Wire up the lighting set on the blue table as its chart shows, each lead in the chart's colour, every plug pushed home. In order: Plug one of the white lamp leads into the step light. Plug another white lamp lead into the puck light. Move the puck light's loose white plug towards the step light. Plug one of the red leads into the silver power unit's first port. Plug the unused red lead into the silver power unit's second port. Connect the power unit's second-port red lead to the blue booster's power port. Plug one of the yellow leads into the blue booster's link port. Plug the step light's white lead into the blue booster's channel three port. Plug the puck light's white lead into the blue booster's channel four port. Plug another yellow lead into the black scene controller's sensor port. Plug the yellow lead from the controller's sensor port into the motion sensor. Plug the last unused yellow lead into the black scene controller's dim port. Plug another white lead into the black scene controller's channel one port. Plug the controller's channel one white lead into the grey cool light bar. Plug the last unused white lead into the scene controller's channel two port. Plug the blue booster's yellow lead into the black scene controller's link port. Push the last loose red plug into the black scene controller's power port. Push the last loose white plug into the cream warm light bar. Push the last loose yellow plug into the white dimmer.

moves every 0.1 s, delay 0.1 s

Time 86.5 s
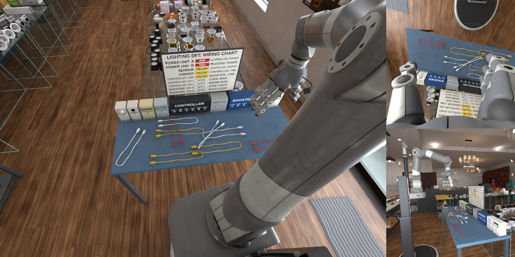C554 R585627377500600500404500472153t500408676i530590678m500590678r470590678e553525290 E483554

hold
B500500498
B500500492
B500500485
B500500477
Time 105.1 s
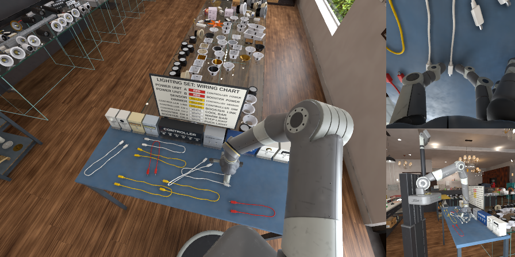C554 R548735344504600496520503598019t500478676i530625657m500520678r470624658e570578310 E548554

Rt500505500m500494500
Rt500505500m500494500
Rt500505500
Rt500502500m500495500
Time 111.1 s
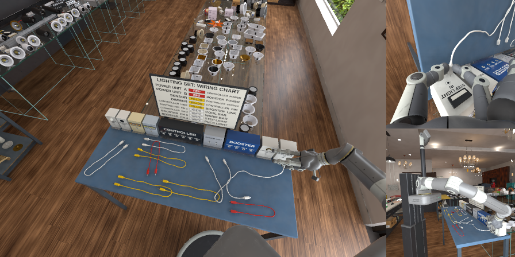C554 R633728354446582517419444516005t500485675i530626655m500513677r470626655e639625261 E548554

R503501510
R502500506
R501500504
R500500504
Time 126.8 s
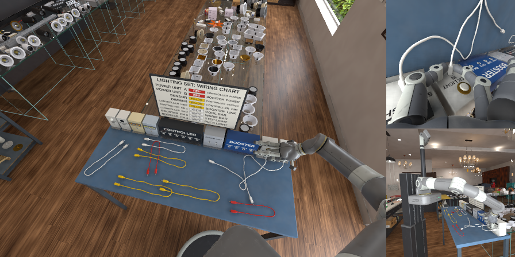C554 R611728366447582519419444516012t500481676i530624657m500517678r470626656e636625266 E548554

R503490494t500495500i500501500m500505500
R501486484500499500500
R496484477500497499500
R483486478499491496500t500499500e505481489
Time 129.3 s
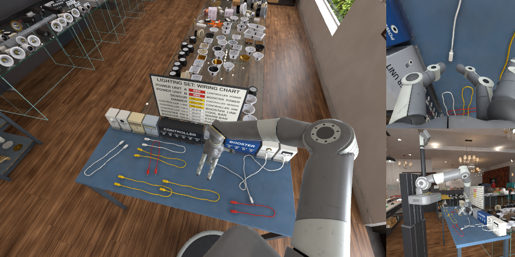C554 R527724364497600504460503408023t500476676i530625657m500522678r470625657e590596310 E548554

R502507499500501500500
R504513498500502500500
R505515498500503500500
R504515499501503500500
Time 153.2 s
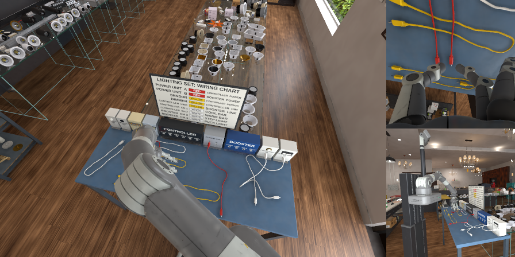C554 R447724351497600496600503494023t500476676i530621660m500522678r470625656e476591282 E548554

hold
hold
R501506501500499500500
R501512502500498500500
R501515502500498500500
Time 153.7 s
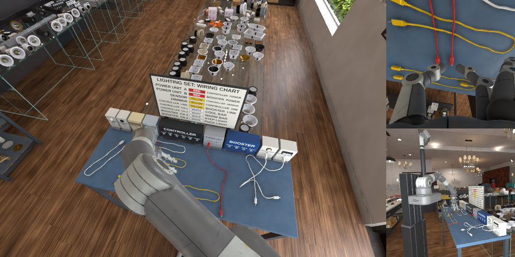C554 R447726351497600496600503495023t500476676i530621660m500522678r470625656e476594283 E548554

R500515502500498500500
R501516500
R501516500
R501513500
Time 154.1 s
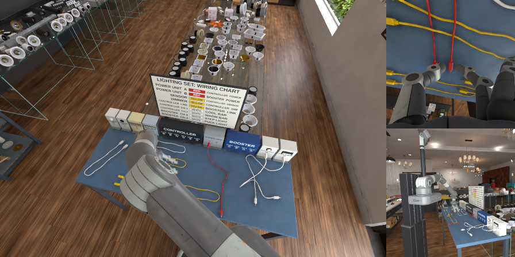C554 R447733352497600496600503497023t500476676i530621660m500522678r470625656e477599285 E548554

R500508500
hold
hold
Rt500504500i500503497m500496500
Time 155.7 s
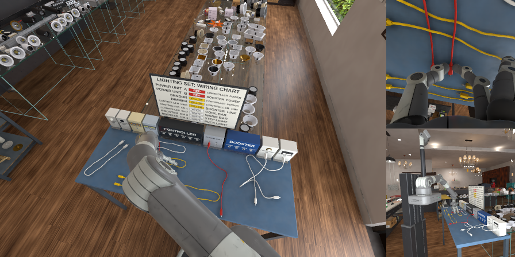C554 R447735352497600496600503497005t500485675i530615665m500514677r470617663e477600286 E548554

Ri500494504r500492506
Rr500492505
Rr500492505
Rt500522489i500502499r500492505
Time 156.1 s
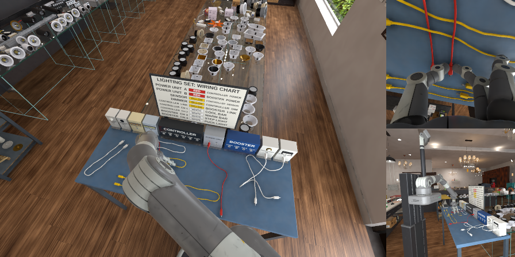C554 R447736352497600496600503497005t500485675i530606672m500514677r470607670e476600286 E548554

Rr500492504
R500499499
R500493499
R501485499500499500500i500501499r500495502
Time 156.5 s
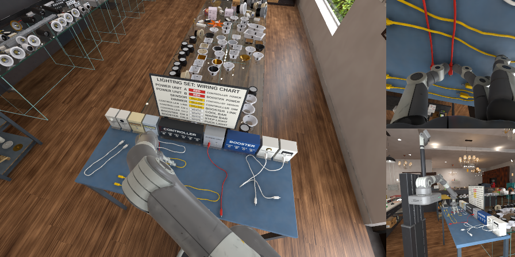C554 R447734351497600496600503497005t500485675i530607671m500514677r470599674e477599285 E548554

R503475498500497500500
R507470496500494499500
R513473492500488497500
R520481487500481495500
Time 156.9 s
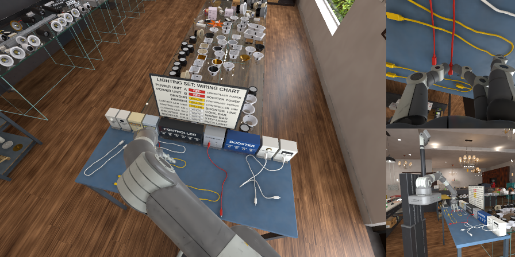C554 R451723349499600496600501508005t500485675i530603673m500514677r470595676e478589283 E548554

R526490482500475494500e508474496
R529496480501472494500e508476496
R530499480502471494500e505478491
R530499479503470493500
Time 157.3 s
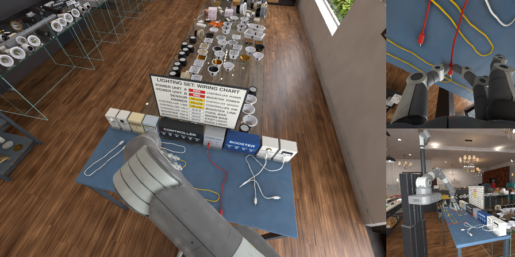C554 R463721341508600500587493548005t500485675i530603673m500514677r470595676e481578280 E548554

R531498482504470494500
R533498487504471495500
R535497493504471495500
R535496498505471496500
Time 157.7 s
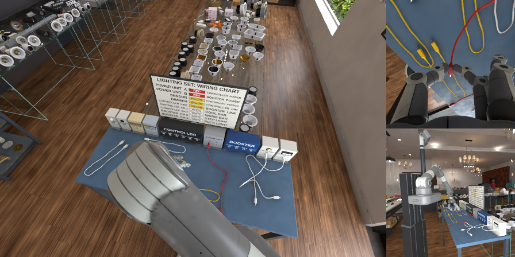C554 R478720336513598512555482582005t500485675i530603673m500514677r470595676e484568276 E548554

R535496502506471497500
R537496505506471497500
R538496506506471498500
R538495506506471499500
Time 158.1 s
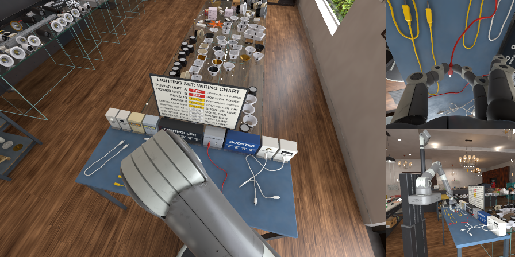C554 R494718338508596527512472595005t500485675i530603673m500514677r470595676e493561279 E548554

R538495505506471500500
R538496506507471501500
R536498510506471502500
R533500514506470502500e545501529
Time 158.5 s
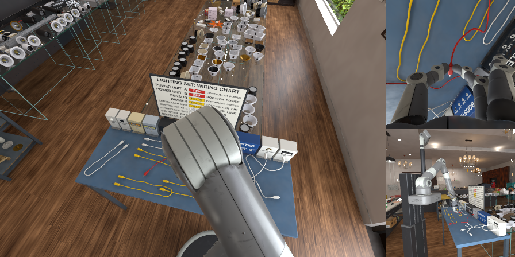C554 R510716341492593536469463588005t500485675i530603673m500514677r470595676e509557289 E548554

R530503520506471503500e548507530
R527506523505471504500e554512531
R525507527504472505500e556515529
R524507529504473505500e545520525
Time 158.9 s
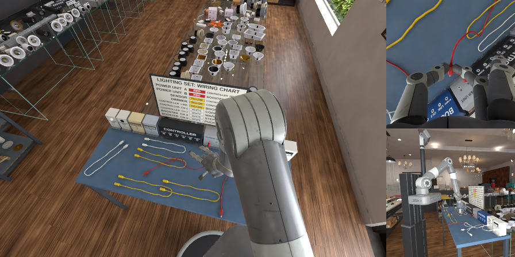C554 R522718351471589536436454562005t500485675i530603673m500514677r470595676e531562301 E548554

R525508530504473505500e532526523
R524509530503473505500e529531523
R522512527501476505500e526533521
R519513523501481504500e521532517
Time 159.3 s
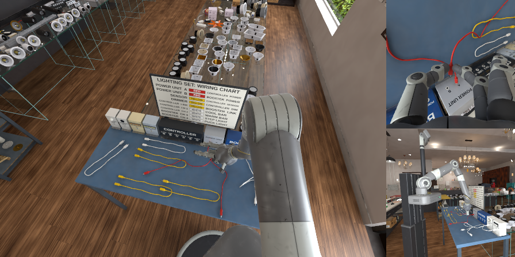C554 R531722363452584523421447529005t500485675i530603673m500514677r470595676e544574310 E548554

R512511516501488503500e513525512
R506508509501495502500
R501505504
hold
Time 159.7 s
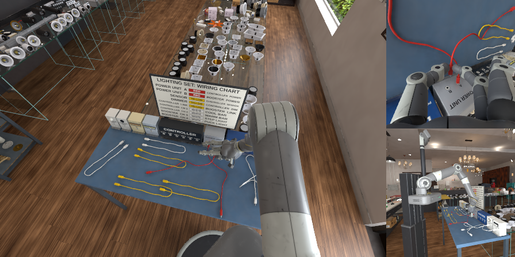C554 R534726367446583518420444519005t500485675i530603673m500514677r470595676e548582314 E548554

hold
hold
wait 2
Ri500506496r500509495
Rr500514492
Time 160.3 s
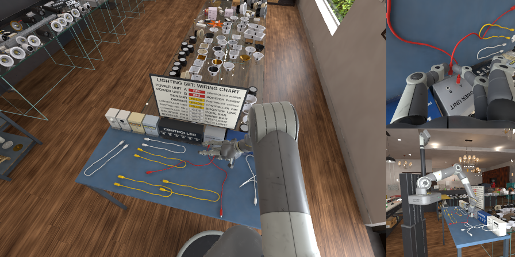C554 R534726368447583518420444519005t500485675i530603673m500514677r470596675e548582314 E548554

Rr500514492
Ri500506496r500513492
Rr500513491
Rr500511492
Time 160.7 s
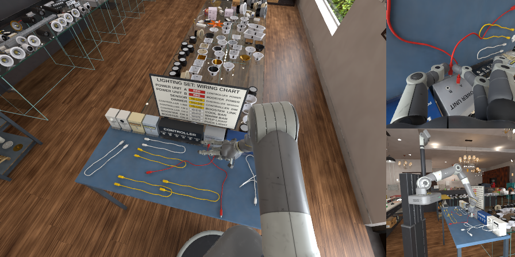C554 R534726368447583518420444519005t500485675i530607671m500514677r470614665e548582314 E548554

Ri500505496r500509493
Ri500505496r500506496
hold
hold
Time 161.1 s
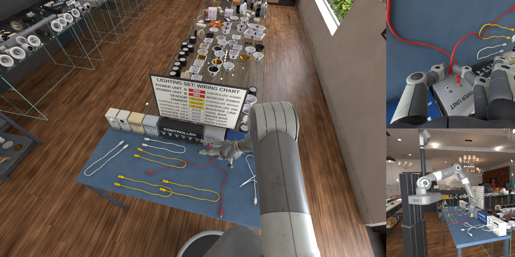C554 R534726368447583518420444519005t500485675i530607671m500514677r470624658e548582314 E548554

R503502510501500500500i500508495r500502498
R505505520503502499500
R506506523504503499500
R505505521504502500500i500507494r500503497
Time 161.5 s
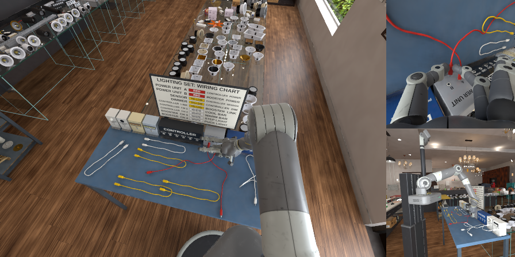C554 R536728375448582522420444519005t500485675i530612668m500514677r470624658e549585315 E548554

R504502516i500507494
R503501510i500507494
R501500506
R501499504
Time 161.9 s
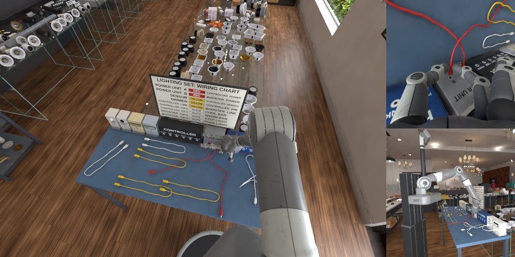C554 R537729380448582524420443519005t500485675i530613667m500514677r470624658e550588316 E548554

R501499503
R501500503
R501500504
R502499506501501500500
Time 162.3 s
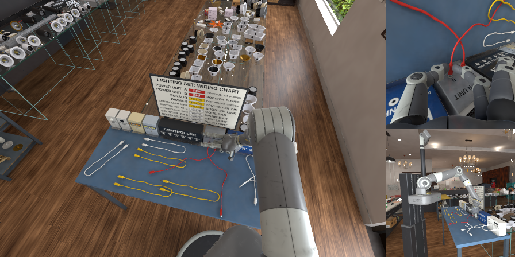C554 R538729382448582524420443519005t500485675i530613667m500514677r470624658e550589317 E548554

hold
hold
hold
R502500505
R503500507501500499500
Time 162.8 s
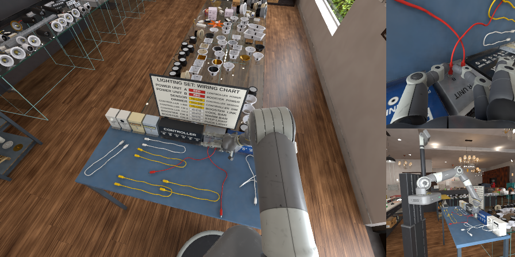C554 R538729382448582525420443519005t500485675i530613667m500514677r470624657e550589317 E548554

R503500509
R503500510502501500500
R503500510
R503499510
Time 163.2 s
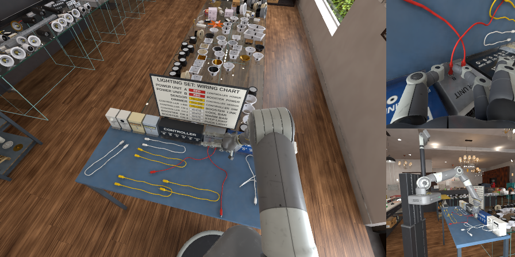C554 R538729384448581526420443518005t500486675i530613667m500514677r470624657e551590318 E548554

hold
R502500506
R501500504500501500500
R500500502499501500500
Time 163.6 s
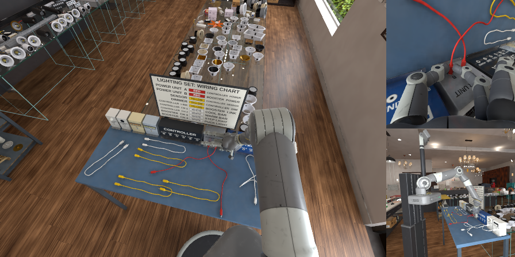C554 R538729384448581526420443518005t500486675i530613667m500514677r470624657e551590317 E548554

hold
hold
R500500501t500517493i500506496m500474488r500502498
R500500500t500506498i500502499m500491497r500501499
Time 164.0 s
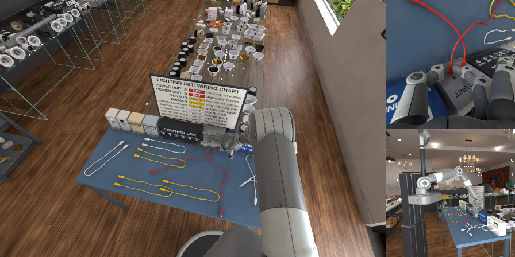C554 R538729384448582525420443519005t500486675i530613666m500514677r470624657e550590317 E548554

Rt500499500i500499501m500501500r500501500
R500501500t500498500m500502500
Rt500497500m500503500
R500500499t500496500m500503500
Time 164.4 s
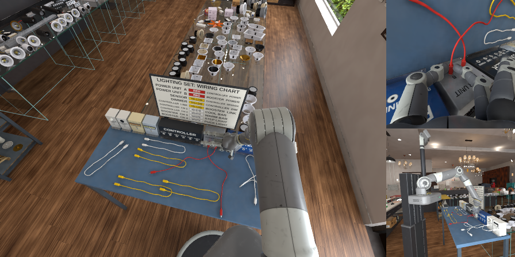C554 R538729383448582525420443519010t500483675i530614666m500517678r470624658e550590317 E548554

R501496495t500493500i500506495m500505500
R502492489500499500500i500507494m500504500
R500488479500497499500i500510492
R494485471499494498500i500509492
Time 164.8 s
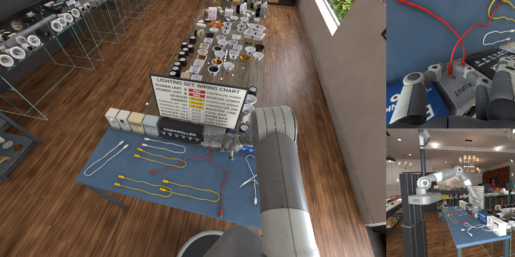C554 R539726380448582525419443518021t500477676i530615666m500521678r470624658e550585315 E548554

R480487470499487496500i500509493
R466491474498480493500
R453495480498473491500i500505496
R445497486499468490500e445500491
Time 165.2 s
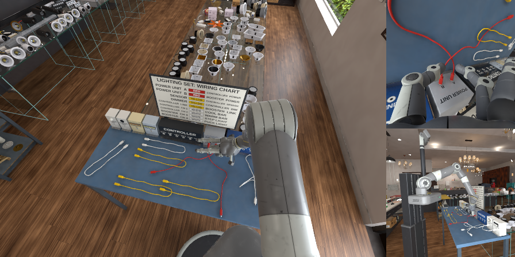C554 R528721367450586512413450499022t500476676i530623659m500522678r470624658e537578312 E548554

R443498488500467489500
R442499488502467488500
R442499488504467489500
R441498488505467490500i500502498
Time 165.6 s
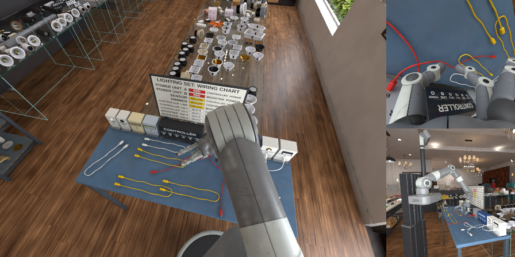C554 R503721361465593492418465454023t500476676i530623659m500522678r470624658e513579305 E548554

R441498487506467490500
R442498486507467491500
R442498486508468493500
R443499486509468494500i500503497
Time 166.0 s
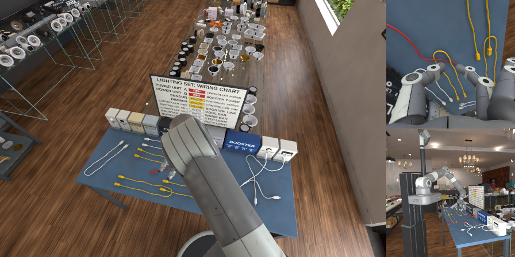C554 R478720356484598488449481416023t500476676i530623659m500522678r470624658e493581294 E548554

R444499486510468495500
R446500486510469496500
R454504488509474497500
R464508490507480499500
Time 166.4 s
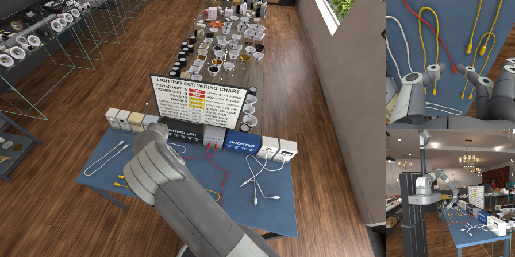C554 R453720350495600497495497400023t500476676i530622659m500522678r470624658e479585282 E548554

R478508495505488500500
R490508497503494500500
R496505498
hold
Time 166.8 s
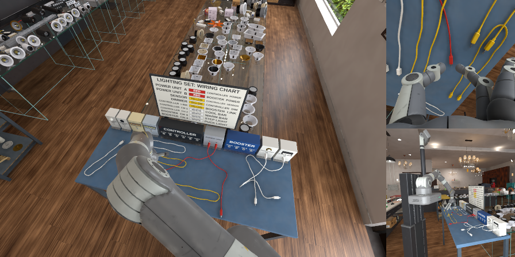C554 R445724348496600503512503401023t500476676i530622659m500522678r470624657e475588279 E548554

R500499501500500501500
hold
hold
R501506499500498500500
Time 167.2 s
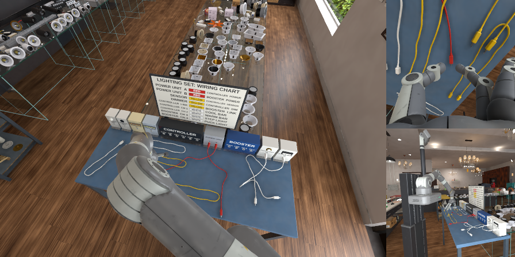C554 R444724348495600503512503401023t500476676i530622659m500522678r470624658e475587279 E548554

R503513500500496500500
R504516501500495500500
R504515501500495500500
R502515500
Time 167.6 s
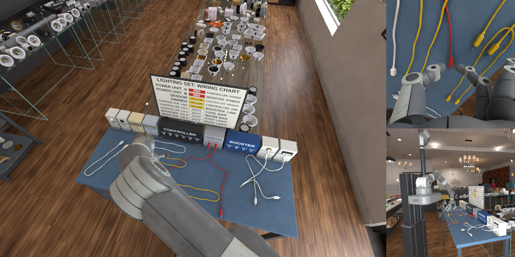C554 R446729348496600502518503402023t500476676i530622659m500522678r470624658e476592281 E548554

R501516499
R501513499
R500508500
hold
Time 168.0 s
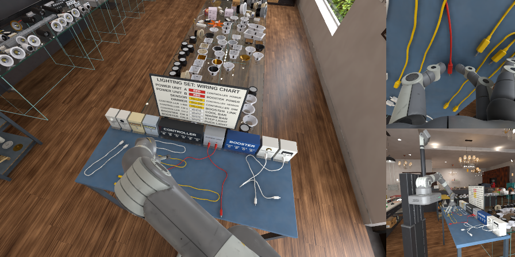C554 R446735348496600502519503402023t500476676i530622659m500522678r470624658e475596282 E548554

Rm500500501
R500502500
hold
Rt500503500i500502498m500498501
Rt500504501m500496501
hold
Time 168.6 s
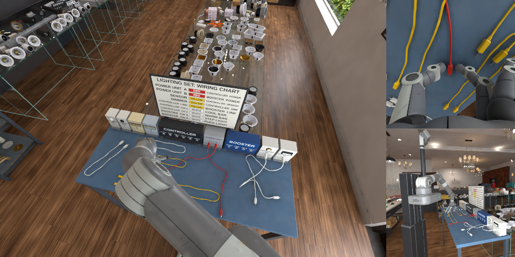C554 R446736348496600502519503402021t500477676i530622659m500521678r470624658e475596283 E548554

Rt500505500m500496500
Rt500506500m500495500
Rt500506500m500495500
Rt500505500
